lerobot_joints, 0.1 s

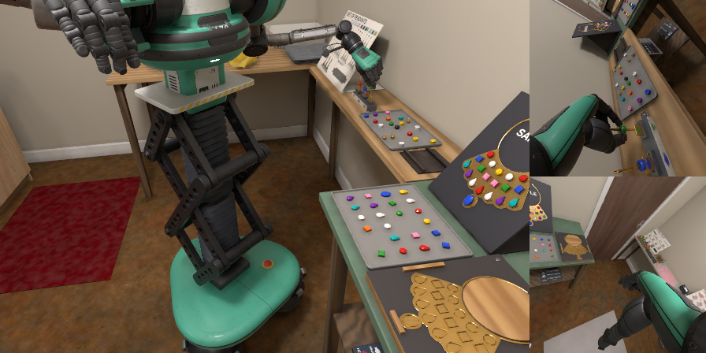R joints 63 114 -31 127 105 -73 24, 342 -377 1241, 0 0 -100, 100 0 0, 96, tips 15 -12 123, 21 106 124, 4 106 125, -13 107 122, -28 104 102. L joints -43 23 65 103 84 -63 -88, 186 628 896, 22 37 -91, -90 44 -4, 4, tips 15 -32 125, 16 -60 126, 6 -44 69, -10 -41 62, -21 -40 56. Torso joints 332. Base. Camera 780 -553 1334, -59 59 -55, 73 69 -4
{"right_j1.pos": 63.0, "right_j2.pos": 114.2, "right_j3.pos": -30.9, "right_j4.pos": 127.3, "right_j5.pos": 105.0, "right_j6.pos": -72.7, "right_j7.pos": 23.8, "right_grip.pos": 100, "right_thumb_x.pos": 14.9, "right_thumb_y.pos": -12.0, "right_thumb_z.pos": 123.1, "right_index_x.pos": 21.1, "right_index_y.pos": 105.6, "right_index_z.pos": 124.2, "right_middle_x.pos": 3.9, "right_middle_y.pos": 106.3, "right_middle_z.pos": 125.3, "right_ring_x.pos": -12.5, "right_ring_y.pos": 106.7, "right_ring_z.pos": 121.6, "right_little_x.pos": -28.2, "right_little_y.pos": 104.4, "right_little_z.pos": 102.2, "left_j1.pos": -43.2, "left_j2.pos": 23.2, "left_j3.pos": 64.8, "left_j4.pos": 102.7, "left_j5.pos": 84.2, "left_j6.pos": -63.5, "left_j7.pos": -87.6, "left_grip.pos": 4, "left_thumb_x.pos": 14.7, "left_thumb_y.pos": -32.3, "left_thumb_z.pos": 124.8, "left_index_x.pos": 15.5, "left_index_y.pos": -59.7, "left_index_z.pos": 125.8, "left_middle_x.pos": 6.3, "left_middle_y.pos": -43.6, "left_middle_z.pos": 69.1, "left_ring_x.pos": -9.7, "left_ring_y.pos": -41.0, "left_ring_z.pos": 61.6, "left_little_x.pos": -21.3, "left_little_y.pos": -40.4, "left_little_z.pos": 55.6, "t1.pos": 331.5, "forward.pos": 0.0, "left.pos": 0.0, "turn_left.pos": 0.0}

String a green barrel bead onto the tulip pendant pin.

{"right_j1.pos": 63.0, "right_j2.pos": 114.2, "right_j3.pos": -31.0, "right_j4.pos": 127.3, "right_j5.pos": 105.1, "right_j6.pos": -72.7, "right_j7.pos": 23.8, "right_grip.pos": 100, "right_thumb_x.pos": 14.9, "right_thumb_y.pos": -12.0, "right_thumb_z.pos": 123.1, "right_index_x.pos": 21.1, "right_index_y.pos": 105.6, "right_index_z.pos": 124.3, "right_middle_x.pos": 3.9, "right_middle_y.pos": 106.3, "right_middle_z.pos": 125.3, "right_ring_x.pos": -12.6, "right_ring_y.pos": 106.7, "right_ring_z.pos": 121.6, "right_little_x.pos": -28.2, "right_little_y.pos": 104.3, "right_little_z.pos": 102.2, "left_j1.pos": -41.8, "left_j2.pos": 22.4, "left_j3.pos": 62.6, "left_j4.pos": 100.3, "left_j5.pos": 83.6, "left_j6.pos": -61.8, "left_j7.pos": -90.4, "left_grip.pos": 0, "left_thumb_x.pos": 15.4, "left_thumb_y.pos": -36.4, "left_thumb_z.pos": 123.8, "left_index_x.pos": 15.6, "left_index_y.pos": -56.9, "left_index_z.pos": 125.6, "left_middle_x.pos": 6.3, "left_middle_y.pos": -43.5, "left_middle_z.pos": 68.8, "left_ring_x.pos": -9.8, "left_ring_y.pos": -41.2, "left_ring_z.pos": 61.5, "left_little_x.pos": -21.0, "left_little_y.pos": -40.4, "left_little_z.pos": 55.6, "t1.pos": 331.5, "forward.pos": 0.2, "left.pos": 0.0, "turn_left.pos": 0.0}
